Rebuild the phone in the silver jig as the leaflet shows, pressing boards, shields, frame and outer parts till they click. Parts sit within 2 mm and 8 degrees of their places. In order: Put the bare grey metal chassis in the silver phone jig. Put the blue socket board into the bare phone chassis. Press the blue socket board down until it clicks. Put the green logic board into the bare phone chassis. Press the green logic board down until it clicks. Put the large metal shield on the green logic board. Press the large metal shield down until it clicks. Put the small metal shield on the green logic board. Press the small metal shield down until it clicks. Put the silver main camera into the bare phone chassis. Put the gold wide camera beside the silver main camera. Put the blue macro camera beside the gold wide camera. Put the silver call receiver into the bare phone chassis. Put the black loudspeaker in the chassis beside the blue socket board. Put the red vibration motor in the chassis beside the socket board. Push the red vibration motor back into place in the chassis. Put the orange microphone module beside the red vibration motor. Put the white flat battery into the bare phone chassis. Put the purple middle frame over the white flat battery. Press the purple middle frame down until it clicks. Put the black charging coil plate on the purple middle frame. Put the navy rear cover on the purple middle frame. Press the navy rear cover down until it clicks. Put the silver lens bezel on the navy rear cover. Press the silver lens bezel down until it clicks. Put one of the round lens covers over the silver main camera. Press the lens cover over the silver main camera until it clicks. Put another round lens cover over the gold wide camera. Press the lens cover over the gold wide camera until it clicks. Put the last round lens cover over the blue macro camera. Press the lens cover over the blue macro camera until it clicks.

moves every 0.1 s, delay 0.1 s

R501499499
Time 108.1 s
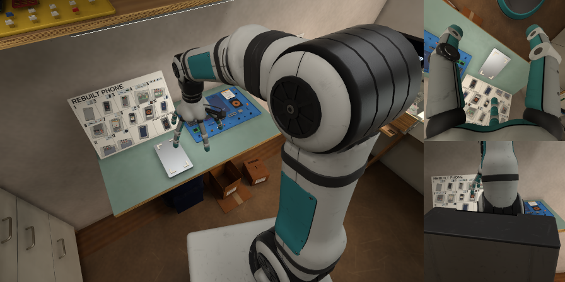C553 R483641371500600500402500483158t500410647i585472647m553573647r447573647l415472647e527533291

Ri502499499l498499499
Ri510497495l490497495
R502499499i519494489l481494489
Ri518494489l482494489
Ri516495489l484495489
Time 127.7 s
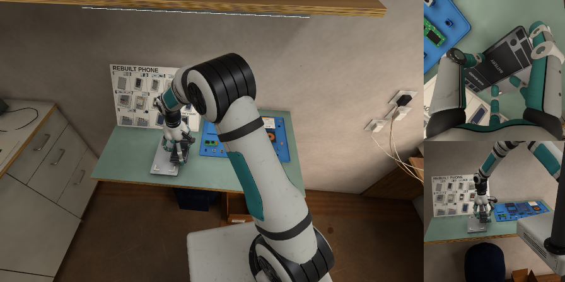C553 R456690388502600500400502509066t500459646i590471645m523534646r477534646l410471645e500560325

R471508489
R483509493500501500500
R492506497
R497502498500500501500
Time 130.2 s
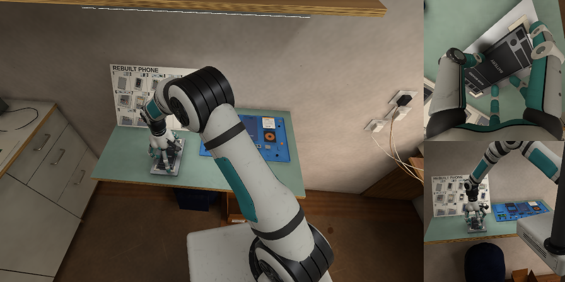C553 R447696385503600500400503509066t500459646i590471644m523534646r477534646l410471644e494566325

R501499499t500495501i518494488m503502501r497502501l482494488
Ri515495489m503503501r497503501l485495489
hold
Rm501501500r499501500
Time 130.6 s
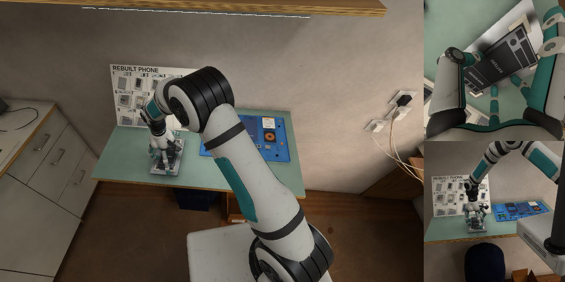C553 R446696385502600500400503509074t500455647i609465632m526536647r474536647l391464632e494566325

Ri502499498l498499498
hold
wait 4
R501493499
R501487499
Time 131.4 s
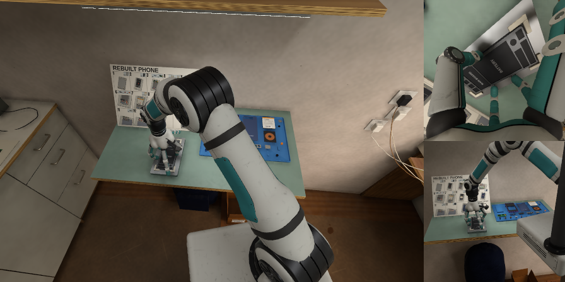C553 R447696385503600500400503509075t500454647i613463629m527537647r473537647l387463629e494566325

R501482499
R502483499
R501489500
hold
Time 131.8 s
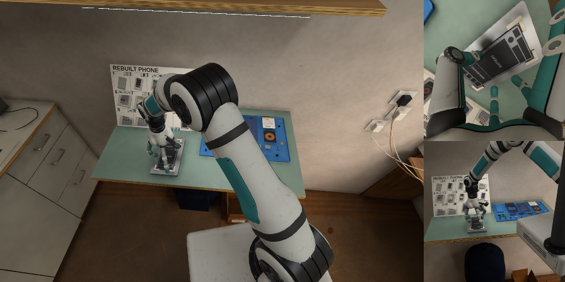C553 R447690385502600500400502509075t500454647i613463629m527537647r473537647l387463629e495562323

hold
hold
R502498499
Rt500494502m504505502r496505502
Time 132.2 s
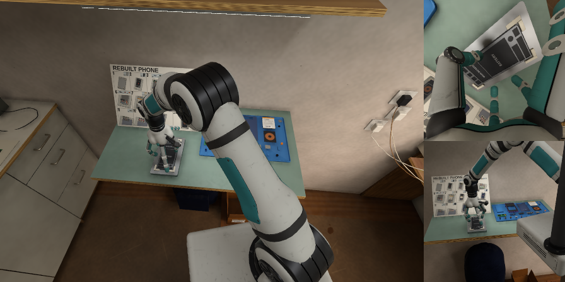C553 R446690385503600500400503509075t500454647i613463629m527537647r473537647l387463629e496563323

Rt500479504m512517504r488517504
R501499499t500466502m519527502r481527502
Rt500467498m519527498r481527498
Rt500476496m515521496r485521496
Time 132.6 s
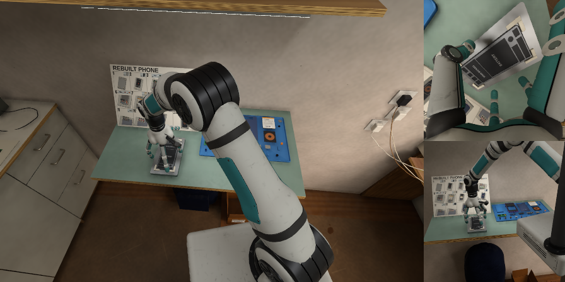C553 R447689385502600500400503509136t500422650i613463629m544561650r456561650l387463629e496562323

hold
hold
hold
hold
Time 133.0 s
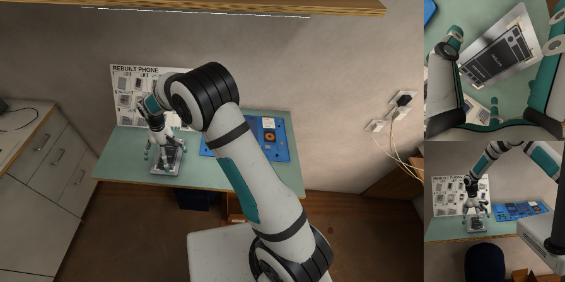C553 R446689385502600500400503509158t500410647i613463629m552572647r448572647l387463629e496562323

R510499501t500505500m500499500r500499500
R520499503t500510500m497496500r503496500
R534500506501500501500t500512500m495494500r505494500
R544501508t500510499m494492499r506492499
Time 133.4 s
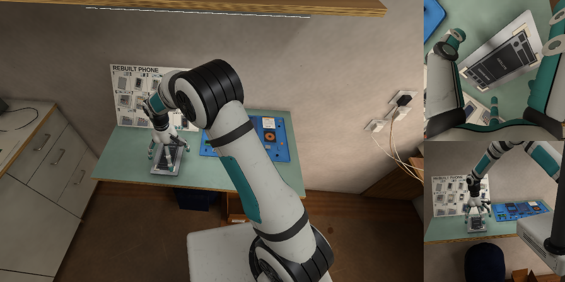C553 R454690386502600500400502509150t500420647i613463629m549568647r451568647l387463629e500560324

R550500509501500500500t500507499m494492499r506492499
R551500509501500500500t500505500m494492500r506492500
R551500509502500500500t500504500m494492500r506492500
R551500509t500504500m494491500r506491500
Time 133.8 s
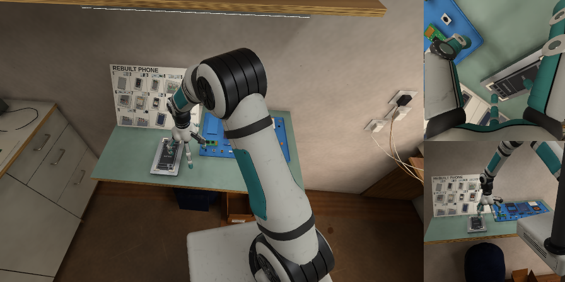C553 R475690391501600502400501509128t500428647i613463629m542558647r458558647l387463629e509556325

R551500510501499500500t500506500m493491500r506491500
R552500510501499500500t500507500m493491500r507491500
R551500509501500500500t500508500m493490500r507490500
R550500509502500500500t500508500m493490500r507490500
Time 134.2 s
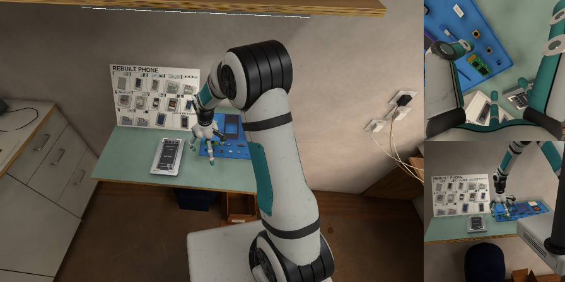C553 R497691395501600503400500508104t500436646i613463629m534547647r466547647l387463629e519553327

R549500509t500508500m493490500r507490500
R546500508501500500500t500508500m493490499r507491499
R535501506t500508500m493490495r507491495
R523501504501500500500t500509500m493490491r507491491
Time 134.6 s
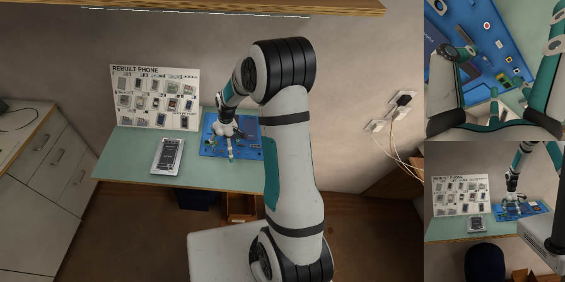C553 R515691399500600505400500508078t500446646i613463629m525535645r474536645l387463629e528553329

R512500502t500510500m494491488r506491489
R506499500t500511496m494492490r506491490
Rt500511492m494492494r506492494
Rt500511489m494492498r506491498
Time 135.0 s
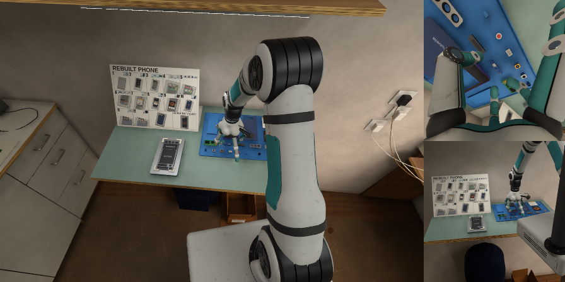C553 R518692400500600505400500508051t500459643i613463629m517524633r482525633l387463629e529553329

Rt500510490m494491500r506491500
Rt500510494m497496500r503496500
Rt500509497m497496500r503496499
Rt500507499r502497499
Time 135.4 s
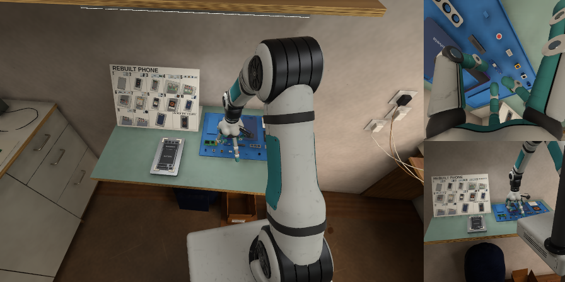C553 R518692400500600505400500508031t500472633i613463629m512517633r487517633l387463629e529553329

Rt500505500
Rt500505500
Rt500506500
Rt500503498i499500501m498497498r502498499l501500501
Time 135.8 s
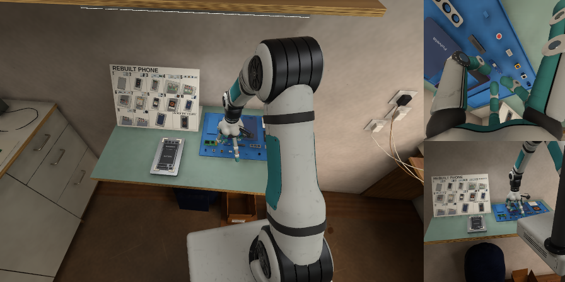C553 R518692400500600505400500508023t500479633i613463629m511515633r489515632l387463629e529553329

Rt500501500i501500500m500499500r500500501l499500500
Rt500501500
hold
Rm500501500
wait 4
R501504499t500503500m499498500r502498499
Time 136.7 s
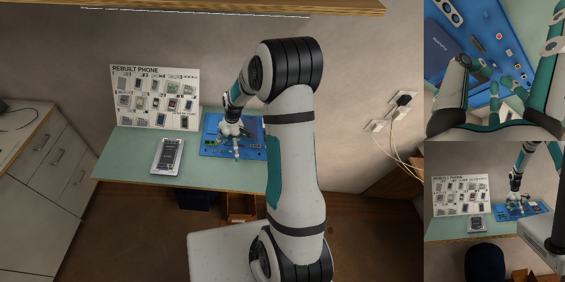C553 R518692400500600505400500508021t500482632i613463629m511515632r489515633l387463629e529553329

R502509499500501500500t500503499i498501502m499498499r502497498l502501502
R502512499t500501500i499500500m500499500r501499499l501500500
R501512499t500501499i499500501m499499499r501499499l501500501
R501511499t500505497i496501503m497496497r503496497l504501503
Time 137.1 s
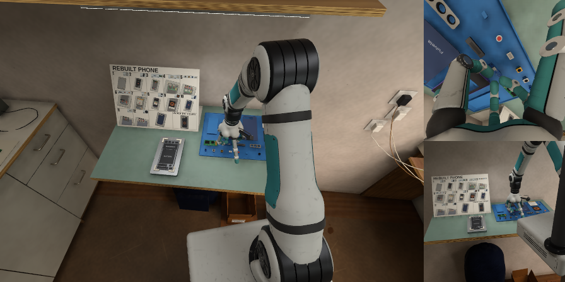C553 R518696400500600505400500509016t500484632i612464630m510513632r491513632l388463630e529555332

R501511499t500501500i501500500m499500500r500500501l499500500
R501509499t500502499i498501502m499498499r501498499l502501502
R501507499500501500500t500497502i503499498m501501502r499502502l497499498
R501504499t500498502
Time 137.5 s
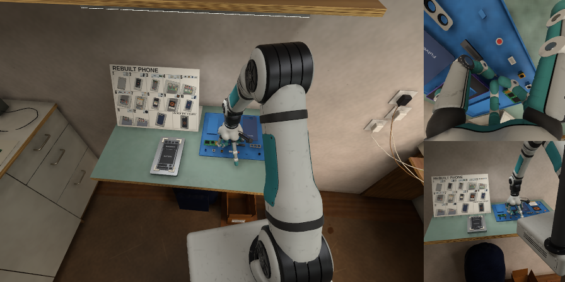C553 R518701400500600505400500510012t500486631i611464630m509512631r492511631l388464630e528558334

hold
hold
Rt500502500m499499500r501499500
Rt500505500m497496500r502496500
Rt500505500
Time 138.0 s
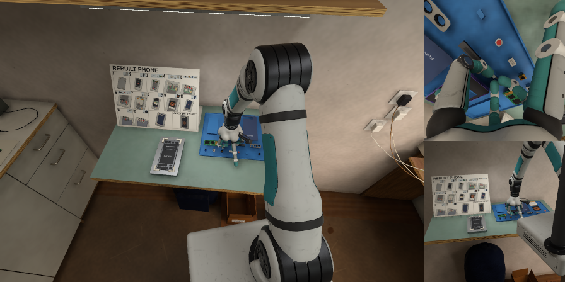C553 R518701400501600505400500510012t500486633i611464631m508511632r492512632l389464631e528558334

Rt500505500m497496500r503496500
Rt500505500m497496500r503496500
Rt500505500m497496500r503496500
Rt500501498m499499498r501499498
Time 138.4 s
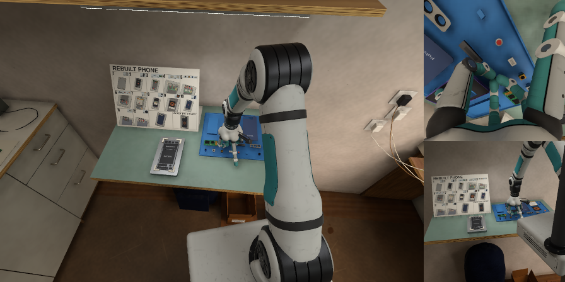C553 R518701400501600505400500510005t500491634i611464631m507508634r493509634l389464631e528558334

Rt500501497i499500500l501500500
Ri499500501m498499497l501500501
R501500499i499500501r501500499l501500501
hold
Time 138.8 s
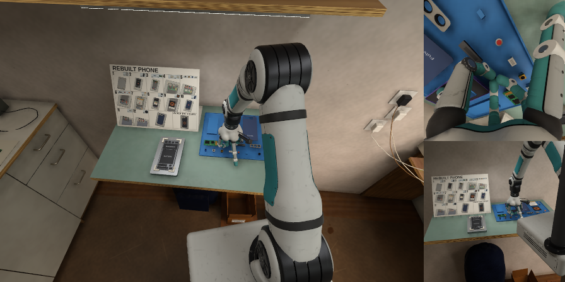C553 R518701400501600505400500510005t500490632i609464633m507508633r493509633l391464633e528558334

hold
R501495499i499500500m499499499r502499499l501500500
R501491499
R501492499
Ri498501502l502501502
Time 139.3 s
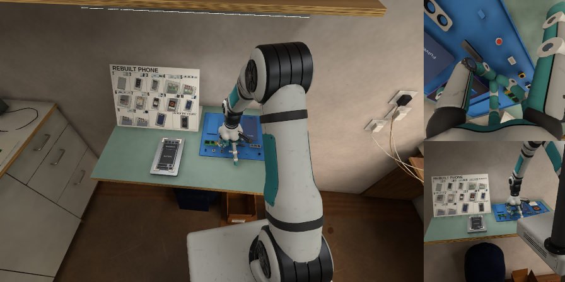C553 R518699400500600505400500510005t500490632i608464633m507508633r493509633l392464633e529557333

hold
hold
R495494497
R488488493
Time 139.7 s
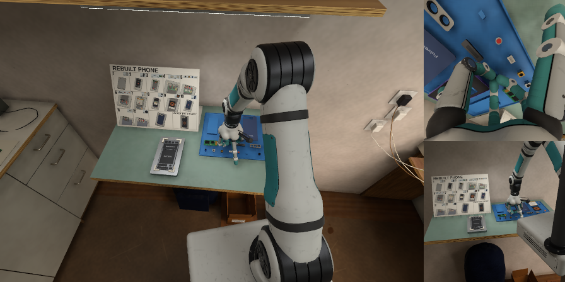C553 R518699399501600505400500510005t500490632i606465635m507508633r493509633l394465635e528556332

R475485487
R464486482499500500500
R458489480
R456492479
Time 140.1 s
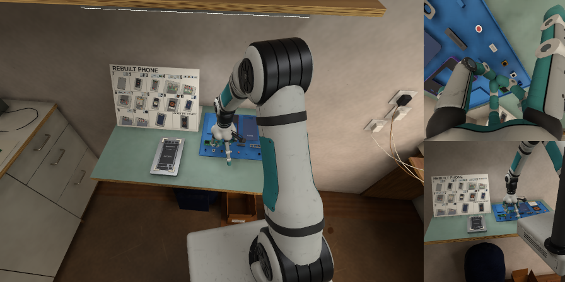C553 R506693394501600505400500510005t500490632i606465635m507508633r493509633l394465635e522552327

R456494478499501501500
R456496478
R456497478498500501500
R456498478
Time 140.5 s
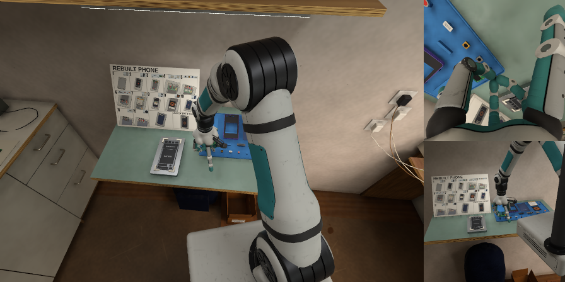C553 R487691385501600504401500511005t500490632i606465635m507508633r493509633l394465635e513551322

R456500478
R456502478499501501500
R456503479
R457504480499500501500
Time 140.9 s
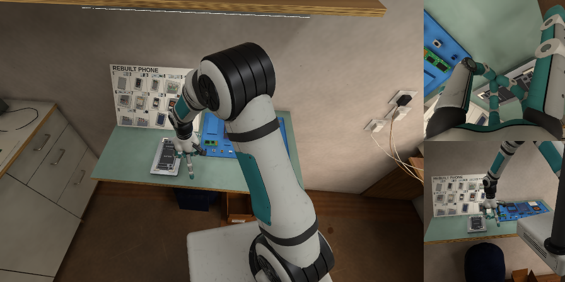C553 R467692376500600502401500512005t500490632i606465635m507508633r493509633l394465635e504553319

R459505480
R463507481499500501500
R474508486
R485508491499500500500
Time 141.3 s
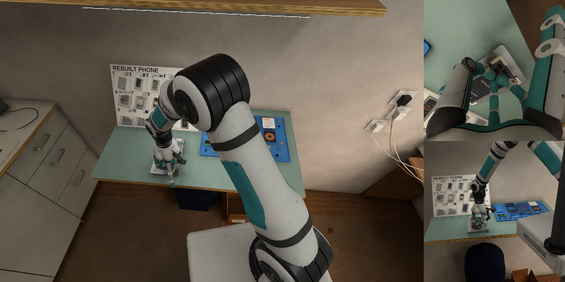C553 R450695368500600501401500511005t500490632i606465635m507508633r493509633l394465635e496557317

R493505496
R497502498
R499500499500500501500
hold
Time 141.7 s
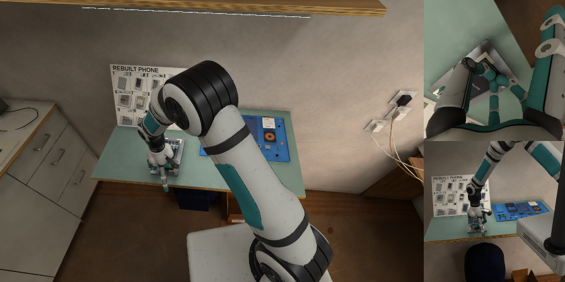C553 R447697366500600500401500511005t500490632i606465635m507508633r493509633l394465635e494558317

hold
hold
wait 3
R502503499
R502506499500499500500
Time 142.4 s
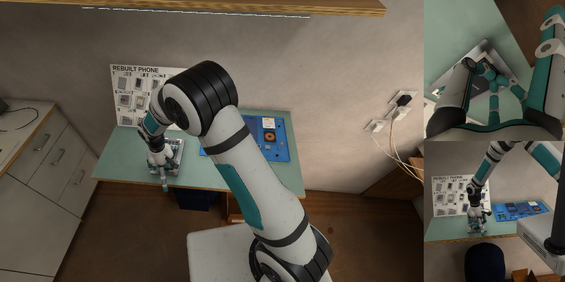C553 R447698366500600500401500511005t500490632i606465635m507508633r493509633l394465635e494559317

hold
R501501499
hold
hold
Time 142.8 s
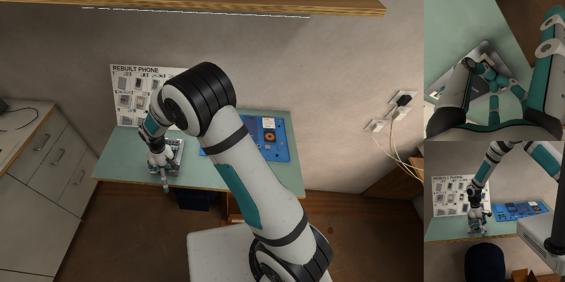C553 R447699366500600500401500511005t500490632i606465635m507508633r493509633l394465635e493559318

Rr501499499
Rt500501500m499500500r501500500
Rt500499500m500501500r500501500
Rm501501500
Rt500498500r499501500
R501499499t500498500m501501500r499501500
Rt500496500m502503500r498503500
Rt500493500i502499498m504506500r496506500l498499498
Rt500493500i504499496l496499497
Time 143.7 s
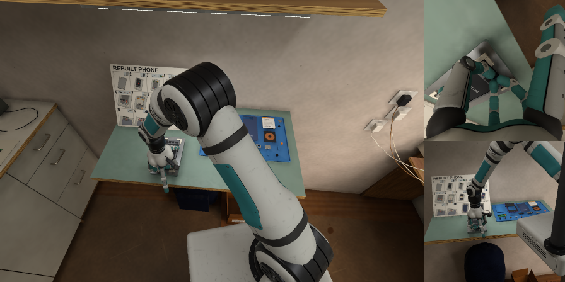C553 R447699366500600500401500511011t500487632i606465635m509511633r491511633l394465635e493559318

Ri505498495m502504500r498504500l495499496
Ri505499496l495499496
Ri504499497
hold
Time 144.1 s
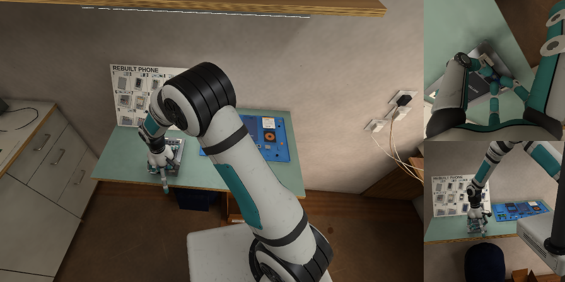C553 R447699366500600500401500511022t500481632i613463629m511515633r489516633l388464630e493559318

hold
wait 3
R501495499
R500492499500500501500
R496493500500500503500
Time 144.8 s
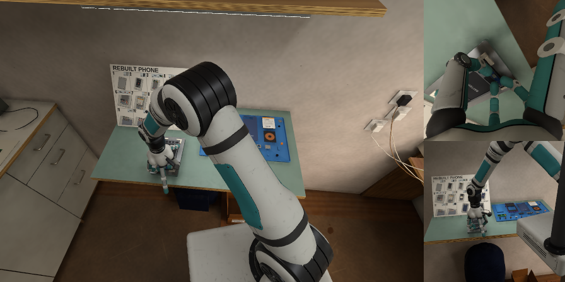C553 R446698366499600500401500511023t500481632i613463629m511515633r489516633l388464630e494558317

R492497500501500506500
R490501501501500507500
R492503501501500506500
R496502500
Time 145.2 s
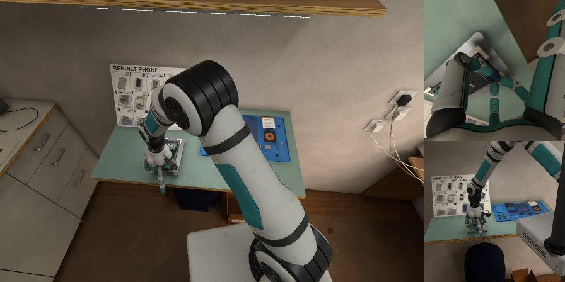C553 R442698367491600501401491511023t500481632i613463629m511515633r489516633l388464630e494559318

R500501499
R501502499500500501500
R501504499t500500501
R501505499
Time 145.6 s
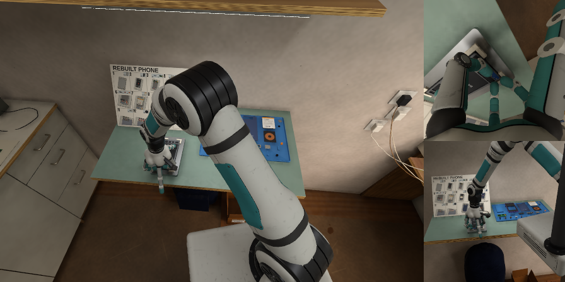C553 R442699367490599501401490511022t500482631i613463629m511515633r489516633l388464630e494559318

R501506499
Rt500498503
Rt500497504
Rt500497505
Rt500496506
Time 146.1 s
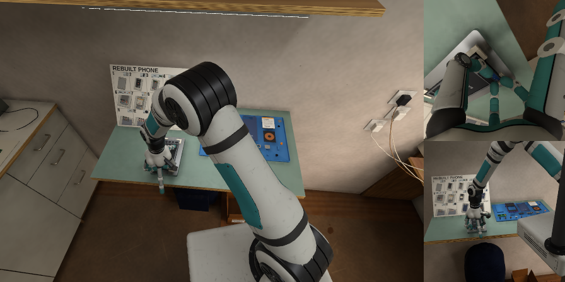C553 R442699367490600501401490511021t500482630i613463629m511515632r489516633l388464630e493559319

hold
Rt500496506
R500504499t500495506
R500501499t500495507
R500496499
R501493499t500495506
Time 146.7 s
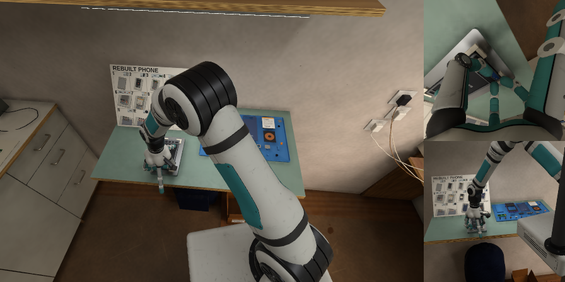C553 R441698367490600501401490511023t500480634i613463629m511515632r489516633l388464630e494559318

R502492499
R503493499t500498501
Rt500502497
R501498499t500503495
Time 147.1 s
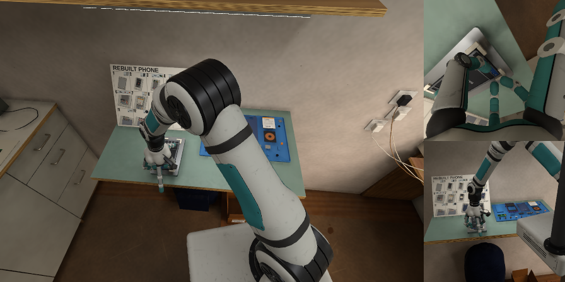C553 R442696367490599501401490511025t500478637i613463629m511515632r489516633l388464630e495557317

Rt500503496
Rt500501498m500501500
R505496502500503500500t500496499m503504500r497504500
R511494505500508500500t500493500m505507500r495506500
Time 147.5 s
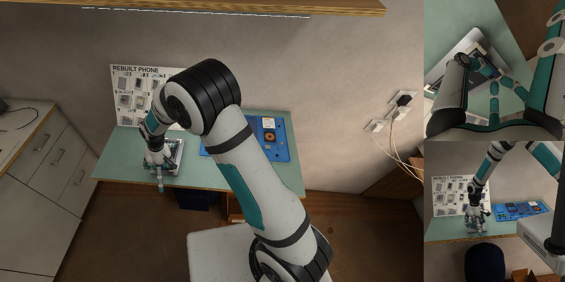C553 R442696367490599501401490512025t500479633i613463629m512516632r488516633l388464630e496557317

R517492509500513499500t500490500m506509500r494509500
R522492512500516499500r495507500
R525493514500518499500
R526495515499519499500t500498500
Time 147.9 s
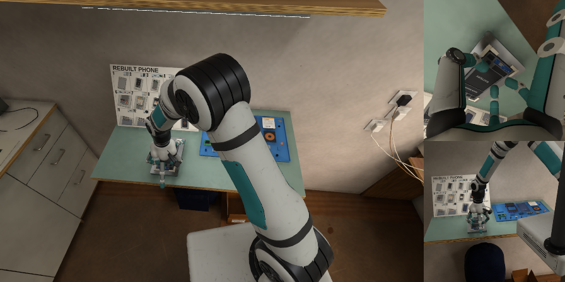C553 R451693372492600503406491534045t500470633i613463629m518525632r482525632l388464630e500555318

R525496515499520499500
R524497515500519499500
R525497514500519498500
R525497514499519498500
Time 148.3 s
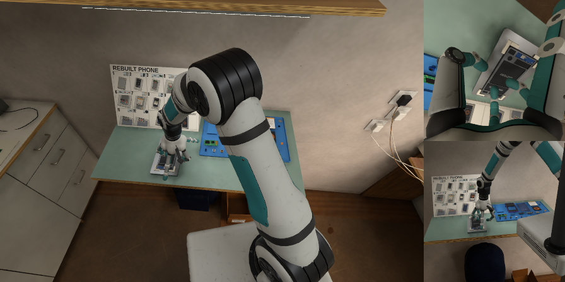C553 R461692379494600504420493560046t500469633i613463629m518525632r482525633l388464630e504554320

R525497515499519499500
R525498515500519499500
R525499515500519499500
R525500514499519499500
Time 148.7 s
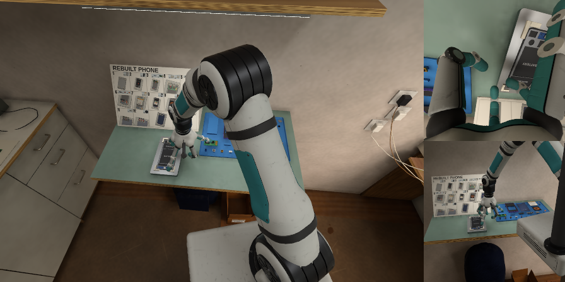C553 R471691386497600504440495580046t500469633i613463629m518525632r482525633l388464630e508554323

R525501515499519499500
R525502515499519499500
R525502514499519500500
R525502514499520500500
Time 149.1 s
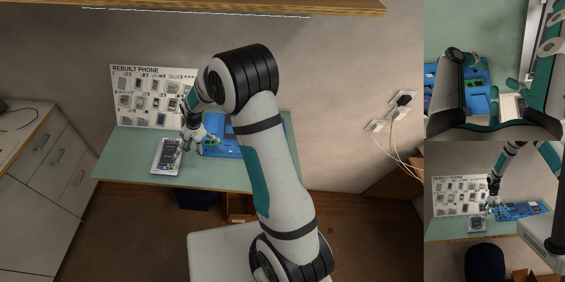C553 R482692392498600502465497594046t500469633i613463629m518525632r482525633l388464630e513556327

R525502515499519499500
R525503515499519499500
R525505515499519500500
R524508513499518500500
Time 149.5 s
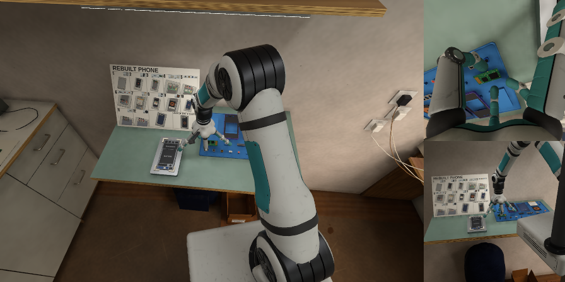C553 R492694399500600501493499600046t500469633i613463629m518525632r482525633l388464630e517558331

R518508510500514500500
R512507506500510499500
R507504503
R504502501
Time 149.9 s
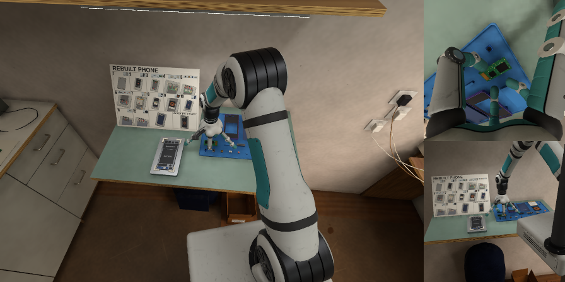C553 R497697402500600500509500600046t500469633i613463629m518525632r482525633l388464630e519561335

hold
hold
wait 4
R501500500t500502500m499498500r502498500
R500502500t500501499m499498499r501498499
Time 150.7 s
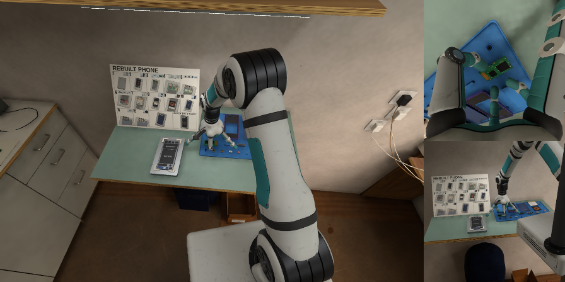C553 R498698402501600500509500600046t500469633i613463629m518525632r482525632l388464630e519562335

R499503499t500506497i498501502m496495497r504495497l502500501
R499502499t500501500i500500499m499499500r501499500l499500499
R500502500t500501500i499500500m499498500r501498500l499500499
R500503500t500499502i501499499m501501502r499501502
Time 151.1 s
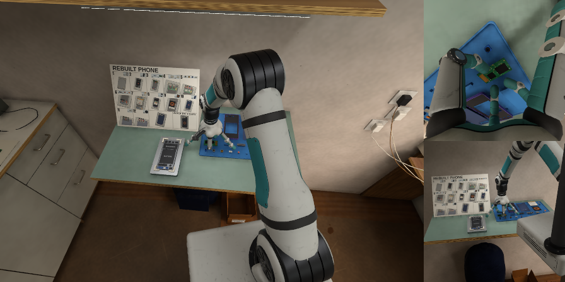C553 R497699403501600500509500600039t500472632i611464630m516522632r484522632l390465632e518563336

R500505499l496498496
R501506499
Rl497499497
Rl499500499
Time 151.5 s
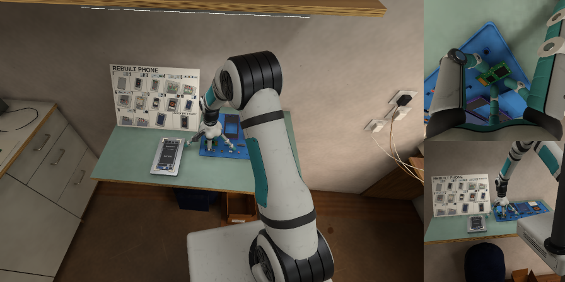C553 R497702403501600500509500600040t500472633i613463629m516523633r484523633l387463629e518564337

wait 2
Rt500504500m498497500r502497500
Rt500506500m497496500r503496500
Rm497496500r503496500
Rt500505500m497496500r503496500
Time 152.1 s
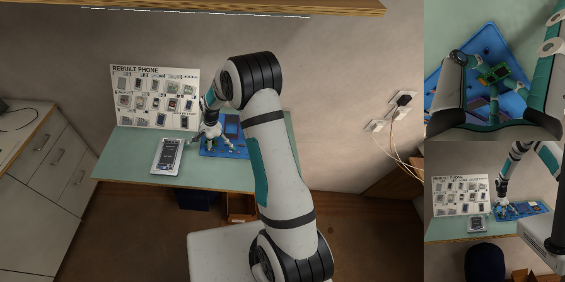C553 R497702403501600500509500600033t500476633i613463629m514520633r485520633l389464631e518564337

Rt500502500m499498500r503496500
Rt500500499m500499499r501499499
Rt500501498i499501501m499499498l500499500
Ri498501502l501500501
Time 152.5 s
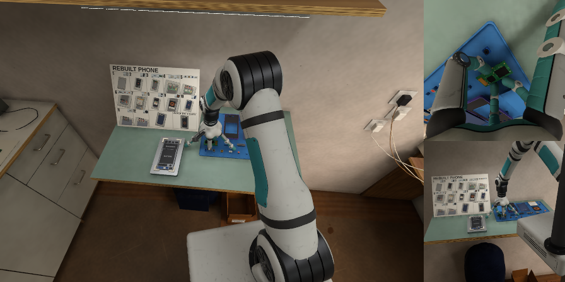C553 R497702403501600500509500600030t500477633i613463629m514518633r487518633l389464631e518564337

Ri497501502m499499499l502501501
Ri497501502l502501502
Ri497501503
Ri497501503l503501503
Rl501500501
